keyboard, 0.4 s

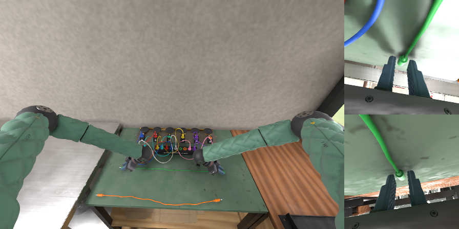R 322 793 478, 74 67 -4, 5 0 100, 21. L -322 793 508, -74 67 2, -3 0 -100, 21. Base. Camera 811, 0 58 81, 100 0 0

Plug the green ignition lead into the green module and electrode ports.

R> f1 x21 L> f1 x21
